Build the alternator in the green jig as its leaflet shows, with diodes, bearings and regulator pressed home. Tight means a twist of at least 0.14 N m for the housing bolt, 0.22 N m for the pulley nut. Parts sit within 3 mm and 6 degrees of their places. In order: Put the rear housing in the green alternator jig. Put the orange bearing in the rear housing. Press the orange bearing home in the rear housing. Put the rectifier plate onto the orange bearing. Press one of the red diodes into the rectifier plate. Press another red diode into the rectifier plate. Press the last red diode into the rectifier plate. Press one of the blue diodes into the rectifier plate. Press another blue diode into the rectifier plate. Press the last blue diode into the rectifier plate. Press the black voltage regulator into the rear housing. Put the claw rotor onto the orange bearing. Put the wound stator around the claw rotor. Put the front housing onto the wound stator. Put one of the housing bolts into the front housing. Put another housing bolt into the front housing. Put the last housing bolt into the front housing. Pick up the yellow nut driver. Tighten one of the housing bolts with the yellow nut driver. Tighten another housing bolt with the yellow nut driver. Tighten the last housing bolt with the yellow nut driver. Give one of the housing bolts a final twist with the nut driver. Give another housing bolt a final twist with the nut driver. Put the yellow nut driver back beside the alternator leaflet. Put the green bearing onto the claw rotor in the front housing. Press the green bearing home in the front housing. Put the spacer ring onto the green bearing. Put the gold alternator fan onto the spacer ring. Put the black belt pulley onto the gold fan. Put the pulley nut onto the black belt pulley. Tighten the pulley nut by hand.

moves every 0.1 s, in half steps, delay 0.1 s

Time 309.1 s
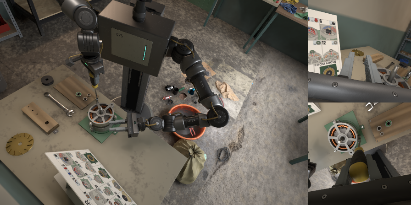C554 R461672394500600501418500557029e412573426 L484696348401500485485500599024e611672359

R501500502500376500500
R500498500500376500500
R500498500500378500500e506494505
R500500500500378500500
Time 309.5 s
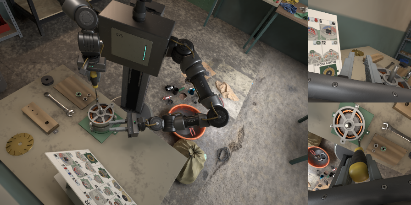C554 R461672394499600501404500472029e413572426 L484697348401500485485500599024e611672359

R500500500500376500500e508494504
R500498500500376500500
R500498500500376500500e505494506
R500500500502376499500
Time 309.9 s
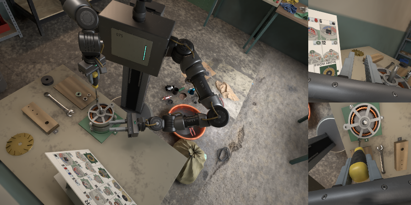C554 R461672394499600500461500408029e415571427 L484697348401500485485500599024e611672359

R500500500502378499500e506494505
R500498500500376500500
R500498500500376500500
R501500502500376500500e502498503
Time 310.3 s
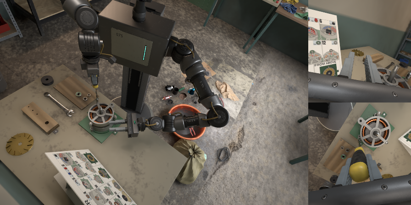C554 R462672394499600500555500417029e415570428 L484697348401500485485500599024e611672359

R500500500500376500500
R500500500500384500500e505496506
R500500500500426500500
R500502500500470500500
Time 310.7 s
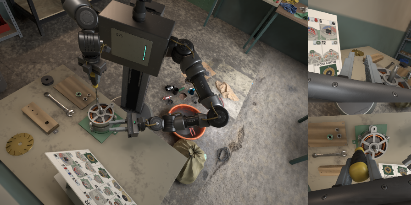C554 R461672394499600499594500467029e416570429 L484697348401500485485500599024e611672359

R501504502
R500506500
R500508500
R500508500
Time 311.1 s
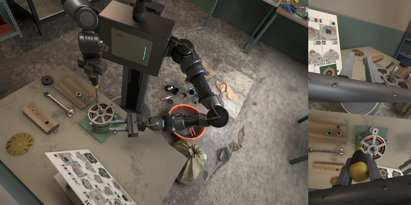C554 R462673394500600499595500469029e416571428 L484697348401500485485500599024e611672359

hold
hold
hold
R498500501501548502500
R498500501501598502500e502502496
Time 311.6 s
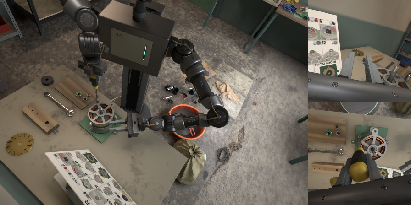C554 R462674394500600499594500466029e416571427 L484697348401500485485500599024e611672359

R498500501501622502500
R498500501500622500500e500500497
R498500501500624500500
R498500501500624500500e498502497
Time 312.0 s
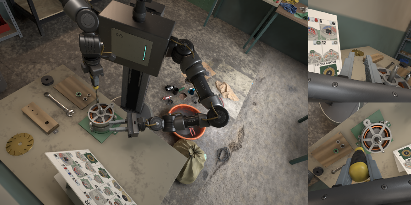C554 R461674394499600500537500407029e416571426 L484696348401500485485500599024e611672359

R500500500500624500500
R500500500500622500500e498502497
R500500500500622500500
R500500500500624500500e496504498
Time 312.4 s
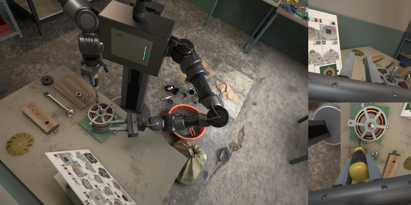C554 R461674394499600501452500413029e415572425 L484697348401500485485500599024e611672359

R500500500498626501500
R500500500498624501500
R500500500498624501500e494502499
R498500501498622501500
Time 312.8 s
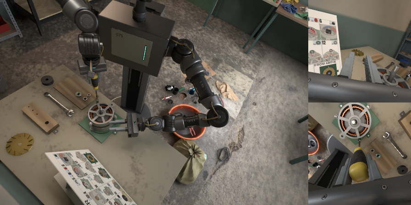C554 R462674394500600502401500483029e413574425 L484697348401500485485500599024e611672359

R498500501498624501500e498500501
R500500500500624503500
R500500500500622503500
R500500500500624503500e500500500
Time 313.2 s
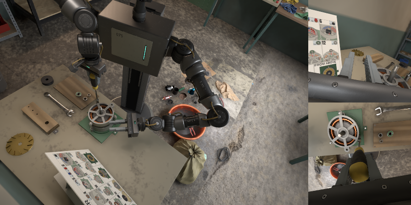C554 R462674394501600501424500565029e412574424 L484696348401500485485500599024e611672359

R497500500500624503500
R497500500500622503500e503498500
R497500500500624503500
R498500501500624503500e504498499
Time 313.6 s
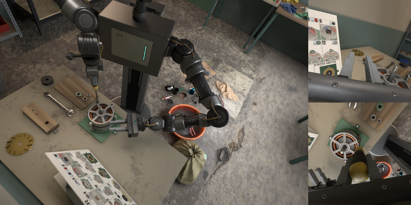C554 R462674394501600500503500600029e411575424 L484696348401500485485500599024e611672359

R498500501501622502500
R500500500501614502500e506498498
R500500500501576502500
R498498501501530502500
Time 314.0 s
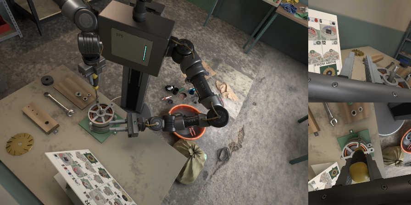C554 R462674394501600499578500563029e411575424 L484697348401500485485500599024e611672359

R498498501501506502500
hold
hold
R498494501
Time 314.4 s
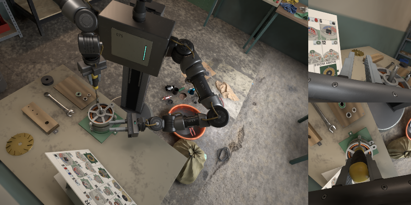C554 R462674394501600499579500561029e411575424 L484697348401500485485500599024e611672359

R498490501
R498488501
R501490502500492500500
R501492502500450500500
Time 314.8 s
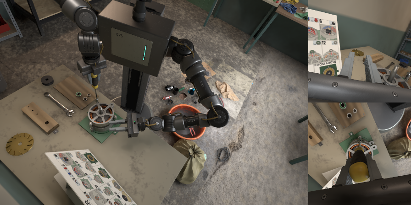C554 R461672394500600500579500561029e411574425 L484696348401500485485500599024e611672359

R500496500500406500500e502496506
R500500500500382500500
R500500500500376500500e502496503
R500500500500376500500
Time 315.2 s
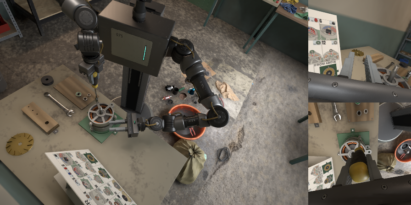C554 R462672394500600500525500597029e412574426 L484697348401500485485500599024e611672359

R500498500500376500500e504494505
R500500503500376500500
R498500501500376500500e506494505
R500500500500376500500
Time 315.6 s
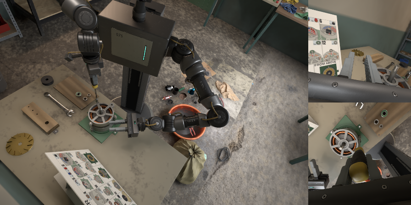C554 R462672394500600501441500581029e412573426 L484697348401500485485500599024e611672359

R500498500500376500500e506494505
R500498500500376500500
R500498500500376500500e506494505
R500500500500376500500
